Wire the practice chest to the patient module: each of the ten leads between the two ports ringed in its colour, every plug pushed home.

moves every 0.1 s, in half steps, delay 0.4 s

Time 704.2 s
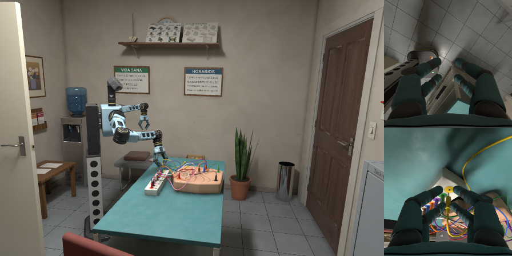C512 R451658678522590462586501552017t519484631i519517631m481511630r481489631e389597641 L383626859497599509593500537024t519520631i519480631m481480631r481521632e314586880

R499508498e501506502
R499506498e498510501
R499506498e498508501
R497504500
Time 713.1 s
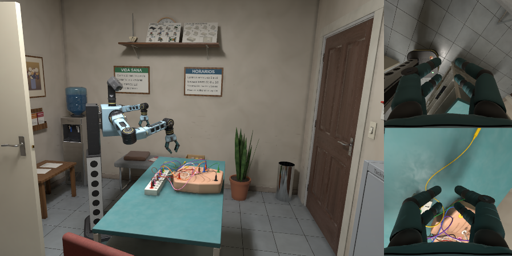C512 R471636702516597518595479524023t519481631i519520631m481520631r481480631e401600648 L383626859497599509593500537024t519520631i519480631m481480631r481521632e314586880

R543576595565522517500
R533596570555516517500
R520600547542512513500
R512592533533510510500
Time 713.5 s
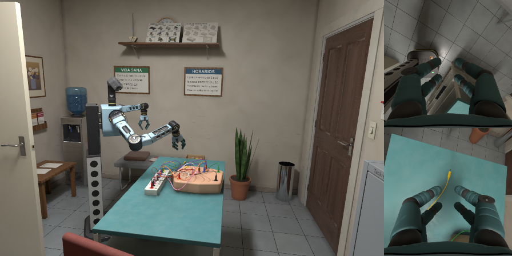C512 R482636726518582555598481497023t519481631i519520631m481520631r481480631e407615662 L383627860497599509593500537024t519520631i519480631m481480631r481521632e314586880

R505576524520506507500
R502558516510504503500
R500538510
R499520506
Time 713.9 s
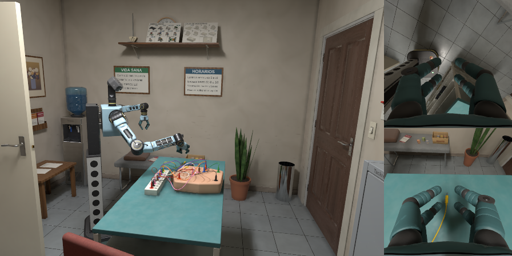C512 R489650740517560578598495483023t519481631i519520631m481520631r481480631e407626674 L383627860497600509593500537024t519520631i519480631m481480631r481521632e314586880

hold
R497500500500500500500
hold
hold
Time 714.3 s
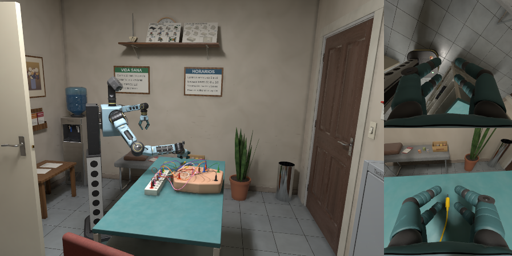C512 R490661744517553583598500480023t519481631i519520631m481520631r481480631e406630680 L383627860497600509593500537024t519520631i519480631m481480631r481521632e314586880

R499514506506502498500
R498530511510502497500
R498542514516504498500
R498542511515504496500
R499536508513504498500
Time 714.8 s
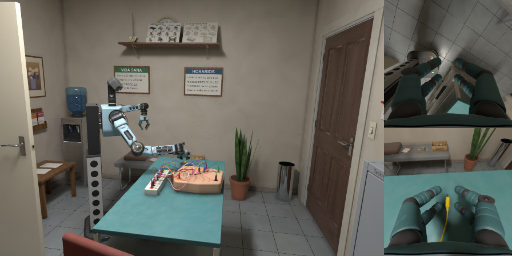C512 R490662744517553583598500480023t519481631i519520631m481520631r481480631e406630680 L383627860497600509593500537024t519520631i519480631m481480631r481521632e314586880

R499526506509502498500
R498514501
hold
hold
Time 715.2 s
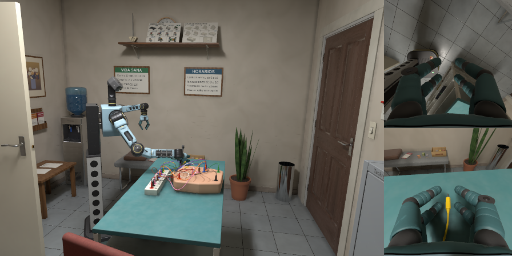C512 R490669747520545587597500478023t519481631i519520631m481520631r481480631e405633684 L383627860497600509593500537024t519520631i519480631m481480631r481521632e314586880

hold
Rt500505500i500495500m500495500r500505500
hold
R499500498i500495500r500506500
Rt500505500i500495500m500494500r500506500
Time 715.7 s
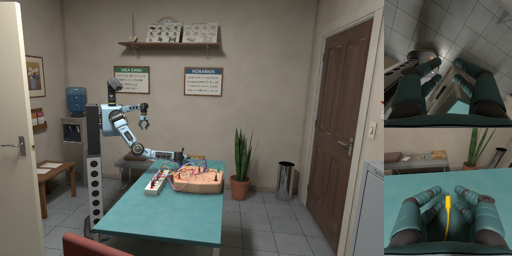C512 R490671747521542588597500477023t519481631i519520631m481520631r481480631e405633686 L383627860497600509593500537024t519520631i519480631m481480631r481521632e314586880

R499500498500500500500t500505500i500495500m500494500r500506500
Ri500495500m500494500r500506500
Rt500505500i500495500m500494500r500506500
Rt500505500i500495500m500498499r500501499
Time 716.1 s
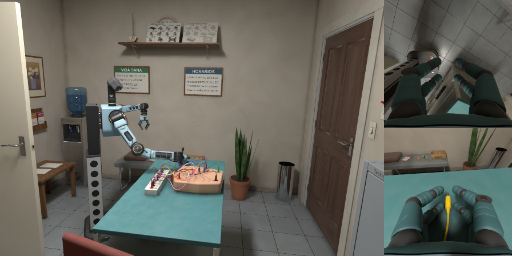C512 R490671747521542588597500477015t519485631i519516631m481518631r481484631e405633686 L383627860497600509593500537024t519520631i519480631m481480631r481521632e314586880

Rt500505500i500495500
Rt500501500i500499500m500496499r500504499
Rt500507496i500487494m500482493r500518493
Rt500519488i500471480m500466480r500534480
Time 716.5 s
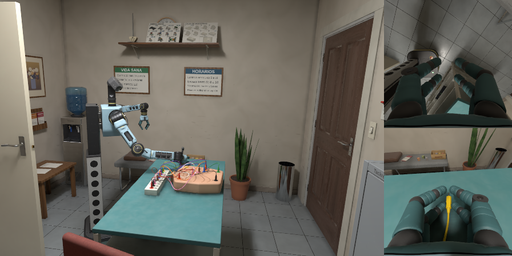C512 R490671747521542588597500477003t518491631i519510631m481514632r481489632e405633686 L383627860497600509593500537024t519520631i519480631m481480631r481521632e314586880

Rt500528479i500459463m500454462r500545461
Rt500524483i500464470m500458468r500541467
Rt500517489i500472479m500465477r500534477
Rt500510494i500480487m500473485r500526485
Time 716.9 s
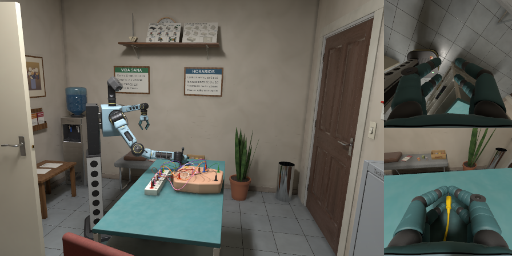C512 R490671747521542588597500477000t518494631i519507631m481513632r481489632e405633686 L383627860497600509593500537024t519520631i519480631m481480631r481521632e314586880

Rt500504497i500489493m500482491r500518491
Rt500498500i500500499m500491497r500508497
Rt500493502i500512501m500491496r500509494
Rt500487502i500513502m500484493r500513493
Rt500489502
Ri500505501m500485493
